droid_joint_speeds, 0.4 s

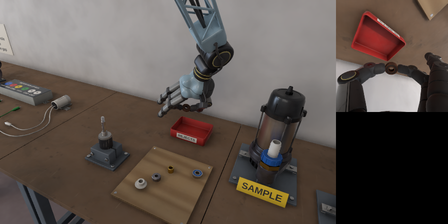R joints 47 51 27 91 8 41 -163, 761 -254 867, 22 37 -90, -63 76 16, 26, tips 0 -27 158, 30 94 177, 0 22 160, -30 94 177. Torso joints 488. Camera 83 -557 1274, 76 42 -50, 50 -87 3

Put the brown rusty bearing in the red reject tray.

[0.13, 0.21, 0.20, -0.10, -0.26, 0.00, 0.03, 0.93, 0.000, 0.000, 0.000, 0.000, 0.000, 0.000, 0.000, 0.000, 0.000, 0.000, 0.000, 0.000, 0.002]
